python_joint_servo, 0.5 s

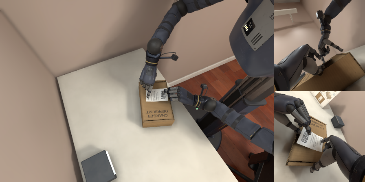R joints 44 31 -72 100 58 -55 -13, 439 -21 90, -2 -6 -100, 27 96 -6, 72, tips 15 -12 123, 15 106 123, 7 44 75, -10 40 66, -21 39 60. L joints -18 22 -52 100 -118 -49 122, 363 34 104, 85 -20 -49, -48 10 -87, 13, tips 15 -25 124, 15 -64 125, 6 -43 72, -10 -41 64, -22 -40 58. Torso joints 874. Base. Camera 511 423 776, 0 -52 -85, -100 1 0
right.servo_j([0.760, 0.549, -1.264, 1.745, 1.009, -0.959, -0.234])
right.gripper.move(0.072)
right.move_thumb(0.015, -0.012, 0.123)
right.move_index(0.015, 0.106, 0.123)
right.move_middle(0.007, 0.044, 0.075)
right.move_ring(-0.010, 0.040, 0.066)
right.move_little(-0.021, 0.039, 0.060)
left.servo_j([-0.306, 0.390, -0.905, 1.745, -2.067, -0.859, 2.136])
left.gripper.move(0.013)
left.move_thumb(0.015, -0.025, 0.124)
left.move_index(0.015, -0.064, 0.125)
left.move_middle(0.006, -0.043, 0.072)
left.move_ring(-0.010, -0.041, 0.064)
left.move_little(-0.022, -0.040, 0.058)
torso.move(0.874)
base.move(0.000, 0.000, 0.000)

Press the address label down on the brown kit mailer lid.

right.servo_j([0.764, 0.538, -1.273, 1.728, 1.004, -0.976, -0.230])
right.move_index(0.016, 0.106, 0.124)
right.move_middle(0.006, 0.044, 0.075)
right.move_ring(-0.010, 0.040, 0.067)
left.servo_j([-0.375, 0.420, -0.919, 1.772, -2.114, -0.904, 2.150])
left.gripper.move(0.016)
left.move_thumb(0.015, -0.023, 0.125)
left.move_index(0.015, -0.063, 0.125)
left.move_middle(0.006, -0.043, 0.074)
left.move_ring(-0.010, -0.041, 0.066)
left.move_little(-0.021, -0.040, 0.059)
